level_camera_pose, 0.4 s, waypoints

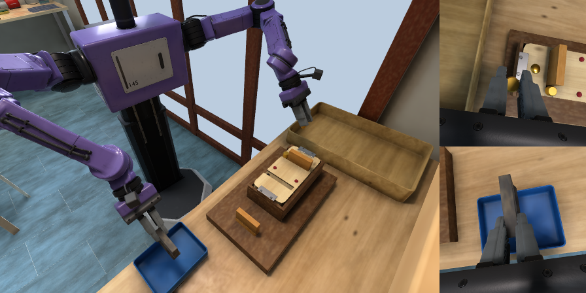R -173 550 257, 43 80 -42, -70 0 -71, 14. L 271 474 600, 42 81 -41, -70 0 -71, 19. Camera 1505, -2 70 72, 100 3 0
R457638314543580458430500429014 L568618400542581459430500429019

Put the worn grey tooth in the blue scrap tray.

R456650314543579458430500428000 L568618400542581459430500429000
